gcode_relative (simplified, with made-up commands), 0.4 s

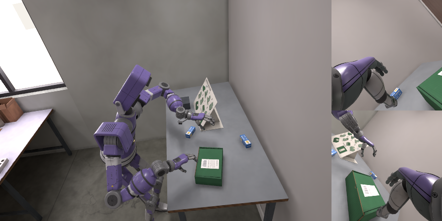R 447 -129 198, 43 28 -86, 56 66 50, 75, tips 15 2 124, 21 91 125, 4 92 126, -12 92 122. L 524 221 203, 63 -10 -77, -76 12 -64, 75, tips 15 -1 124, 21 -92 125, 4 -91 125, -13 -92 121. Base. Camera 699 -948 1226, -30 76 -58, 95 25 -17

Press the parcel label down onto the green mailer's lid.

T1 G91 G1 X-0.9 Y-1.8 Z0.7 A0.0 B0.0 C0.0 S74.9
T2 G91 G1 X0.3 Y2.0 Z1.2 A0.0 B0.0 C0.0 S75.1
